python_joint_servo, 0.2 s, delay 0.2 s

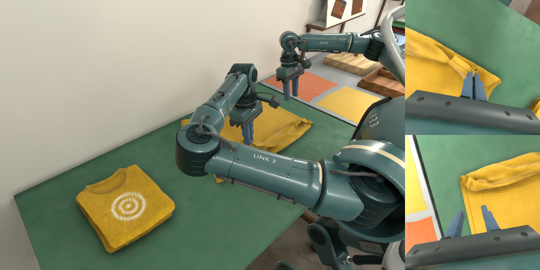R joints 101 37 -99 80 -71 101 -137, 484 -215 100, -26 0 -96, 0 100 0, 41. L joints 99 37 -89 104 109 -95 80, 402 123 108, -18 -4 -98, -20 98 -1, 4. Torso joints 255. Base. Camera -10 649 638, 61 -50 -62, -65 -76 -1
right.servo_j([1.769, 0.653, -1.720, 1.403, -1.233, 1.768, -2.387])
right.gripper.move(0.041)
left.servo_j([1.723, 0.649, -1.560, 1.821, 1.895, -1.666, 1.397])
left.gripper.move(0.004)
torso.move(0.255)
base.move(0.000, 0.000, 0.000)

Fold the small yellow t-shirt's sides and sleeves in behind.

left.servo_j([1.728, 0.662, -1.558, 1.863, 1.886, -1.656, 1.427])
